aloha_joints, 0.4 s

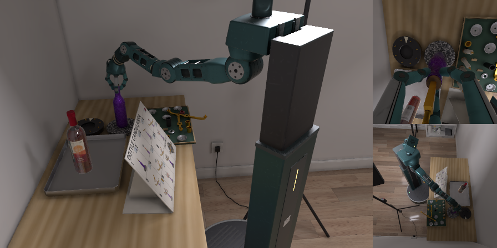R joints -7 69 39 13 -60 160, 768 106 240, 15 2 -99, -90 -41 -15, 24, tips 0 -19 152, 18 10 152, -18 11 152. Torso joints 612. Base. Camera -511 856 901, 61 -59 -52, -70 -71 -2
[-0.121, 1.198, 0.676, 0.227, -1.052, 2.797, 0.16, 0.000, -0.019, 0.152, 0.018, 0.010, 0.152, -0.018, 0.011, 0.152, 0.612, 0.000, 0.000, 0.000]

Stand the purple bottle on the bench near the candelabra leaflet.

[-0.121, 1.207, 0.765, 0.218, -1.136, 2.816, 0.06, 0.000, 0.010, 0.134, -0.016, -0.009, 0.126, 0.016, -0.009, 0.125, 0.612, 0.000, 0.000, 0.000]
